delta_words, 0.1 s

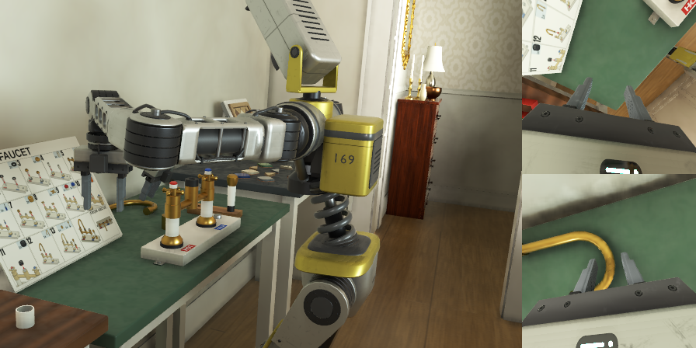R -350 465 1787, -39 91 12, 35 2 94, 43. L -312 320 1131, 0 100 0, 100 0 -2, 58. Base. Camera 502, 1 20 98, 100 -6 0

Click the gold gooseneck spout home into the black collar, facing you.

R down 17 tipaway 0 L right 0 B500500500
